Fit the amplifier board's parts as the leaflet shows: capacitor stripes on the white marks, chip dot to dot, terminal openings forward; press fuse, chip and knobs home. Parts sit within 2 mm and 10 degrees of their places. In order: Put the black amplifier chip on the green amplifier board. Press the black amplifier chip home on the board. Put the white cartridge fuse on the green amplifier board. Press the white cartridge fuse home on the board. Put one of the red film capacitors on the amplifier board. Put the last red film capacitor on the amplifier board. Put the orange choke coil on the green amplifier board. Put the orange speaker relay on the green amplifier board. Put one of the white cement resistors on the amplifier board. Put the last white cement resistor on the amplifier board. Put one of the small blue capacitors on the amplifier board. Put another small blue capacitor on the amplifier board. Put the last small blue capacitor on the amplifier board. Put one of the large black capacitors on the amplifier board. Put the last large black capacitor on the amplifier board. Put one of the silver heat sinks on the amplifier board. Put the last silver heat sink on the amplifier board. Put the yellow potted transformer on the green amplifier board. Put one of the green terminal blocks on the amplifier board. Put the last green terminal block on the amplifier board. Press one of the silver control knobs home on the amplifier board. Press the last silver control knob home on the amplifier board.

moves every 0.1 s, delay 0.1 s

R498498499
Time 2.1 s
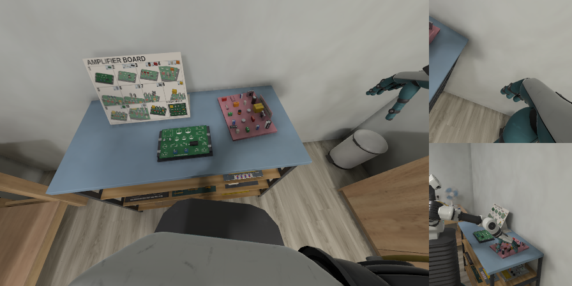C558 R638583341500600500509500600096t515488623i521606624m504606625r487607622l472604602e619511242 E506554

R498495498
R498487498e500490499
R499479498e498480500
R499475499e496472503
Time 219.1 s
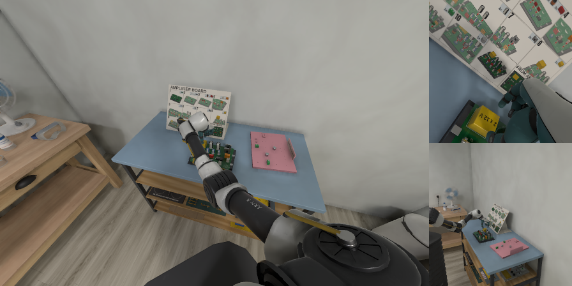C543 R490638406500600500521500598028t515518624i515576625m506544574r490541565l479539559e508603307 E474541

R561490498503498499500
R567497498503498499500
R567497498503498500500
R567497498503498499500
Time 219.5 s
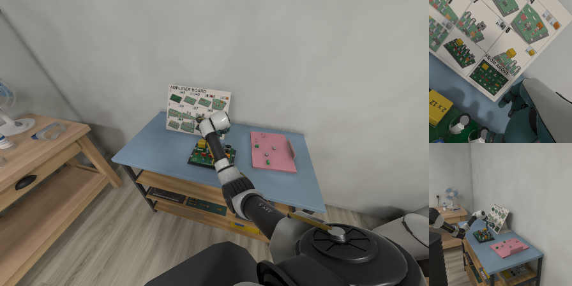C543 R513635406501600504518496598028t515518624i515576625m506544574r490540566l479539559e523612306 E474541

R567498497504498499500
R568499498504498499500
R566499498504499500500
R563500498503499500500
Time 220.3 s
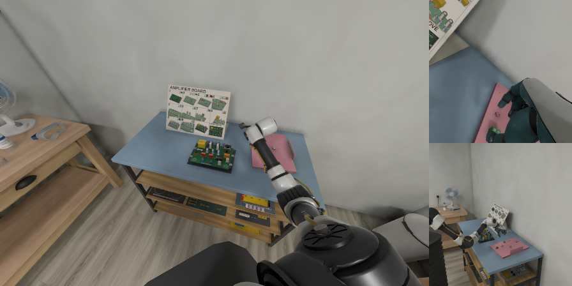C543 R562637406502599513514487598028t515518624i515576625m506544574r490540566l479539559e569613300 E474541

R516516498
R505510499
R501504499
hold
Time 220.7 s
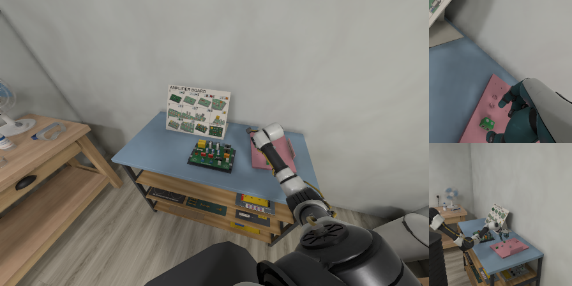C543 R568643406501599514514486598028t515518624i515576625m506544574r490540566l479539559e575612297 E474541

hold
R499502499t500511500i500489500
R498507499t500505500i500495500
R498510499i500496500
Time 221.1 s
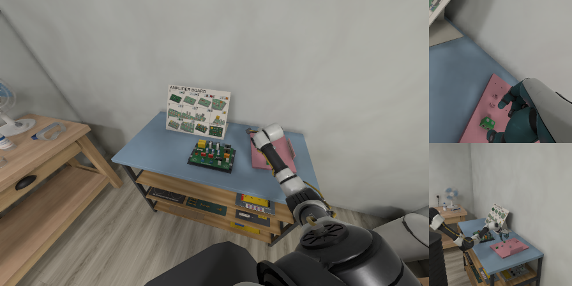C543 R568644406501599514514486598020t515523624i515571626m506544574r490540566l479539559e575613297 E474541

R499510498t500503500i500496500
R500510498
R499509498t500504500
R499505499t500505499i500494499
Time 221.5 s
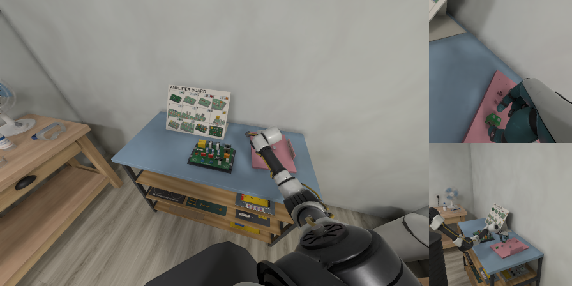C543 R568649406501599514514486598014t515526624i515567626m506544574r490540566l479539559e574614296 E474541

Rt501512497i502487496m500500497r500501498l500501498
Rt500501500i499500500m500500501r500501500l500500501
Ri499505501m500500501r500500501l500500501
Rt499495502i498507502
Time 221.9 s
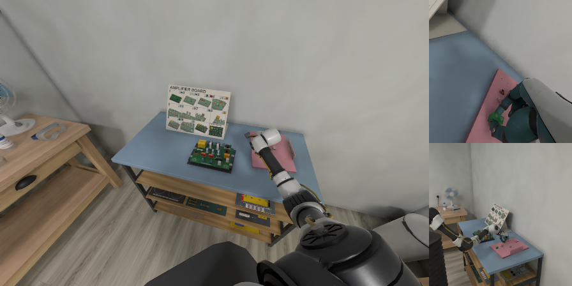C543 R568650406501599514514486598006t516532623i516561625m506544573r490541565l478539559e573614296 E474541

Rt500497501
Rt500505500i501495500
Rt500507500i501493500
Ri501493500
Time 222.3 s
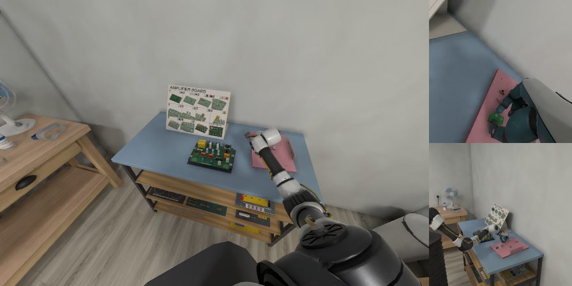C543 R568650406501599514514486598008t515531625i515563626m506544574r490540566l478539560e573614296 E474541

Rt500505500i501494500
Rt500502499i500497499
Rt501506498i501493498m500500499r500500499l501500499
Rt501511496i502489496m500500497r500500497l501500497
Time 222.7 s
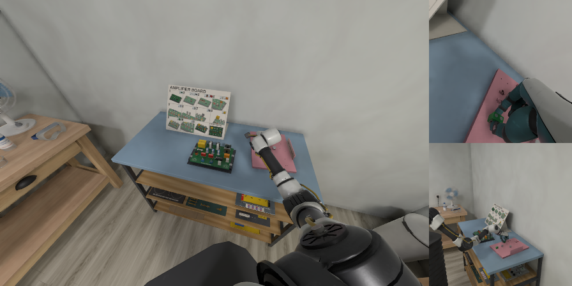C543 R568650406501599514514486598003t515534625i516559626m506544574r490540566l478539560e573614296 E474541

Rt501513496i502489496
R500496499t501513496i502488496m500500497r500500497l501500497
R499489498m500500497r500500497l501500497
R497479497m500500497r500500497
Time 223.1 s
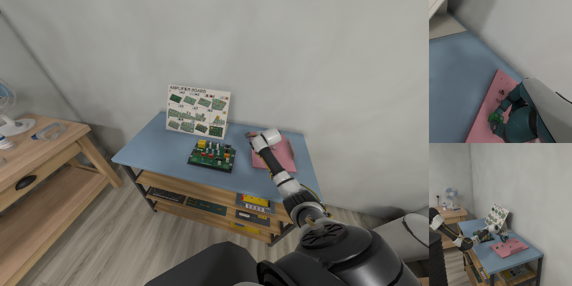C543 R568649406501599514514486598001t515535624i517558626m506544571r490540563l479539556e573614296 E474541

R489471491500501499500m500500497r500500497l500500498
R479469483m500500497r500500497l500500498
R467474474500502500500
R460482467500503500500t502512496m500500497r500501498l500501498
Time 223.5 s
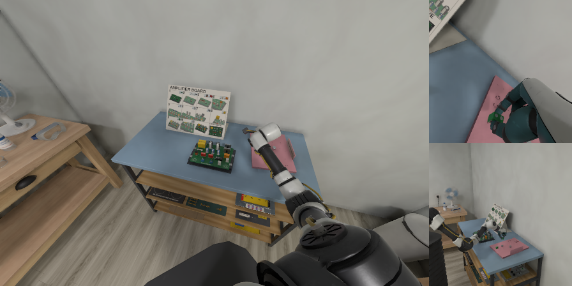C543 R563639402502599514515486598001t515535624i517558626m506544567r490540559l479539553e575614295 E474541

R453489463500503500500
R450493460499503500500m500500497r499501498
R448497459499503500500
R447500459499503500500m500501498r500501499l500501499
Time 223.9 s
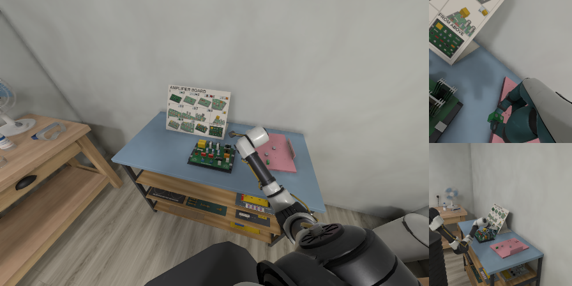C543 R545635388503599514519485597001t515535624i517558626m506544564r490541557l479540552e567622289 E474541

R450503461499503500500
R453505463500503500500
R458510467500502500500r499502499l500501500
R464515471499502500500
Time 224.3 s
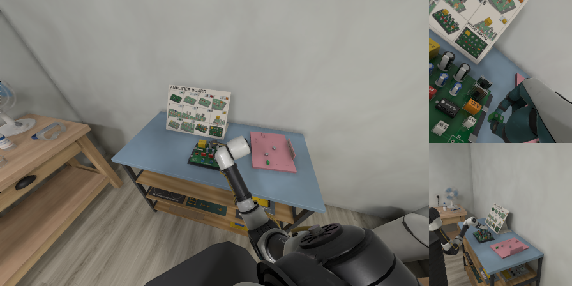C543 R527637374503599514523485596002t515535624i517558626m506545562r490542556l478541551e544631279 E474541

R477516482
R488516490
R496511496
R498506498
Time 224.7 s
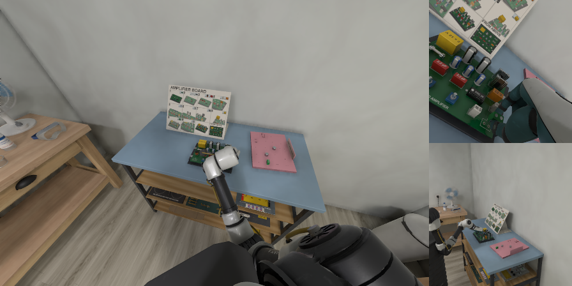C543 R519644368504599513525486596002t515535624i517558626m506545562r490543556l478542551e531634269 E474541

hold
hold
hold
hold
R500499499500504500500
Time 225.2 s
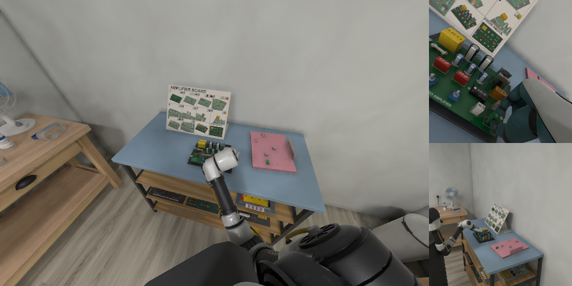C543 R519645367504599513524486596002t515535624i517558626m506545562r490543556l478542551e531634268 E474541

R500499499500507500500
R499500499
R499501499
R500503499
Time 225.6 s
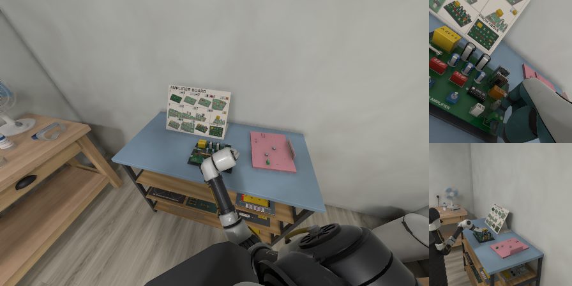C543 R519645367504599513530486594002t515535624i517558626m506545562r490543556l478542551e529634268 E474541

R500503498
R500504499
R499504499
Rt503512497
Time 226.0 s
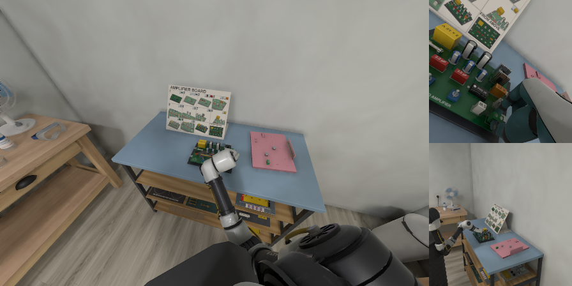C543 R519647367504599513530486594002t515535624i517558626m506545562r490543556l478542551e530634267 E474541

hold
hold
hold
Rt502509497i501491497
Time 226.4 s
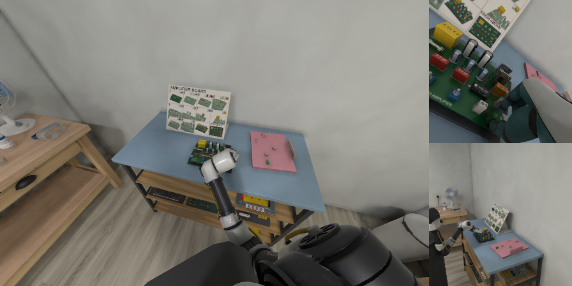C543 R519648367504599513530487594002t516535625i517558626m506545562r490543556l478542551e530634267 E474541

Rt500503499i500497499
Rt500499500i500501500
Rt500497500i500503500
Rt500496500i500504500
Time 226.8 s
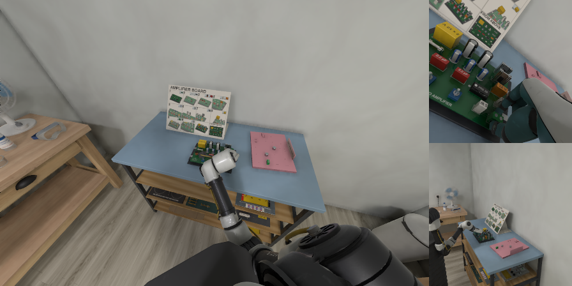C543 R519648367504599513530487594004t516533625i517559626m506545562r490543556l478542551e530634267 E474541

hold
Rm500499503r500498502l500499502
Rt499500500i499501500m500499504r500499504
Rm500499508r501497504l501498505
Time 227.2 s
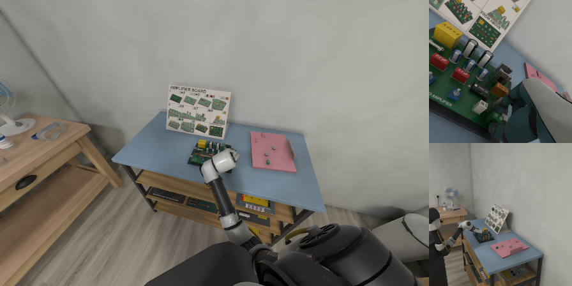C543 R519648367504599513530487594009t516530625i516563626m506544564r490542557l478541552e530634267 E474541

Rm500500505r500499505l501499503
R500496499m500500503r500500504
R500490499m500500502r500500504l501499503
R502483500499500500500m500500502r500500502
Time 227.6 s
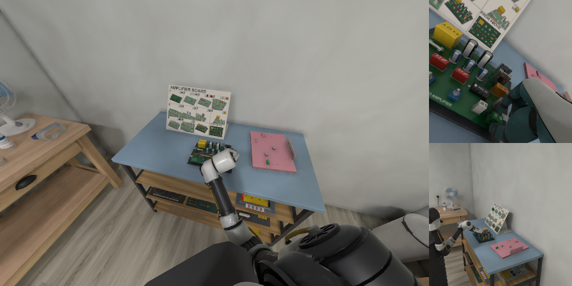C543 R519647367504599513530487594008t515530625i516563626m507544570r490541563l478540556e530634267 E474541

R511476504498498501500m500500502r500500502
R522472509497496501500m500500502r500500502l500500502
R533473513496495501500m500500502
R536478514496495501500m500500502
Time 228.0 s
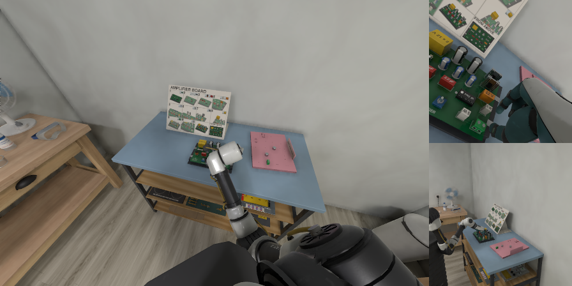C543 R525639370503599510527489596008t515530625i516563626m507544572r490540566l479539559e535633273 E474541

R530485511497496501500
R520490507
R509494502
hold
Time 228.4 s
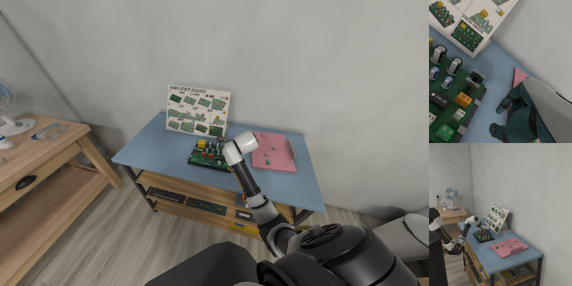C543 R535634374501600507523493597008t515530625i516563626m507544574r490540566l479539560e552629282 E474541

hold
hold
R500499500
B498498500
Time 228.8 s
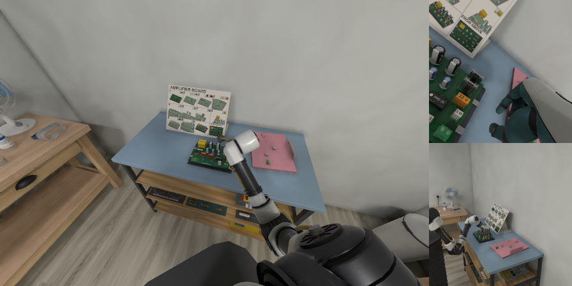C543 R535634374501600507523493597008t515530625i516563626m507544574r490540566l479539560e554629283 E474541

B494492500
B487484501
B481476501
B477471501
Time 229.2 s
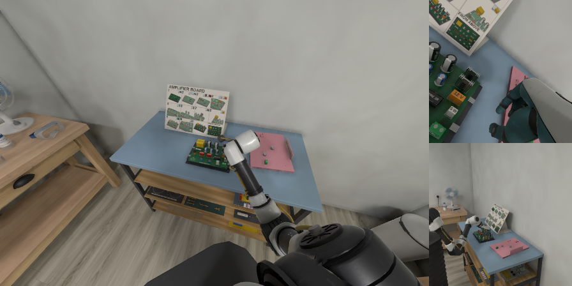C543 R537634374502600506523493597008t515530625i516563626m507544574r490540566l479539560e555628283 E474541

B475469501
B476470501
B479474501
B485480501
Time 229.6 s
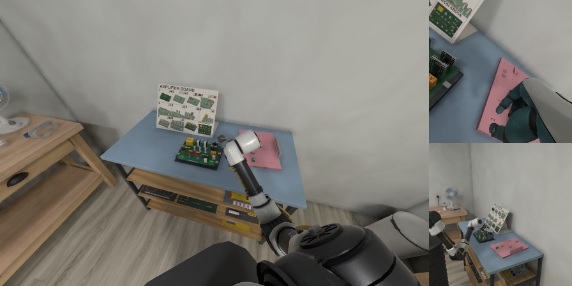C543 R535634374501600507523493597008t515530625i516563626m507544574r490540566l479539560e552628284 E474541

B491488501
hold
hold
hold
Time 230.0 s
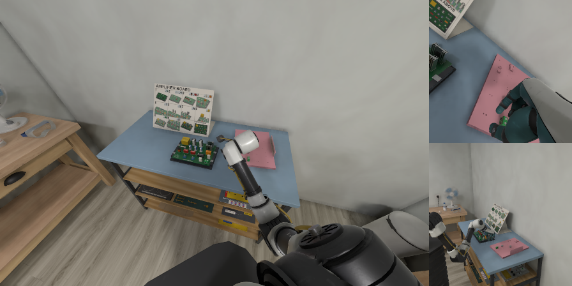C543 R535633374501600507523493597008t515530625i516563626m507544574r490540566l479539560e552629283 E474541

hold
hold
hold
hold
